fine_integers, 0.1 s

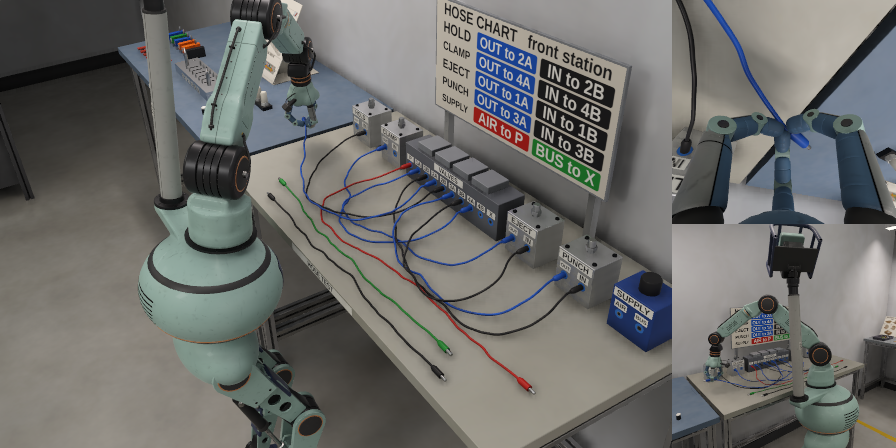R 401 431 72, 8 11 -99, -3 99 11, 2, tips 0 -9 132, 12 5 133, -5 1 133. Base. Camera -400 -1325 1004, 37 74 -56, 87 -48 -7
40111,43102,7226,-427,30584,1748,200,0,-916,13169,1164,497,13305,-515,71,13283,0,0,0

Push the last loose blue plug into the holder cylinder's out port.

43449,44421,7552,1827,30368,1726,0,0,-376,12804,-25,-45,12554,635,-380,12433,5,1,0
